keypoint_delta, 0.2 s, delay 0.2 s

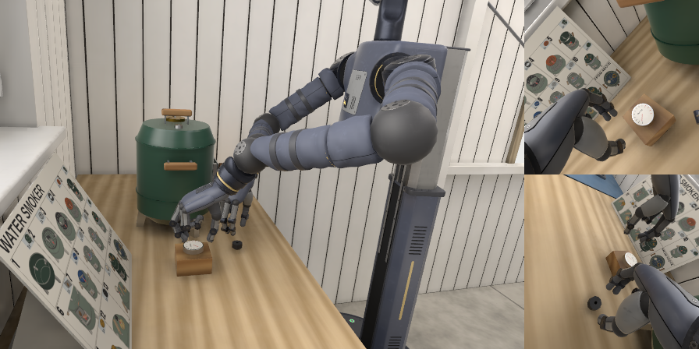R -30 438 931, 0 100 0, -51 0 -86, 43, tips 15 18 124, 24 76 125, 6 76 125, -10 40 66, -21 39 60. L -110 393 771, 0 100 1, 100 0 1, 40, tips 15 -19 125, 23 -74 125, 7 -74 125, -10 -40 66, -22 -40 59. Base. Camera 1251, 3 30 95, 100 -8 0

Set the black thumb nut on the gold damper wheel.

R505515495502499504499499496t500500500i500500500m500500500r500500500l501500500 L500500500504500500495500500t500500500i500499500m500500500r500500500l500500499 B500500500
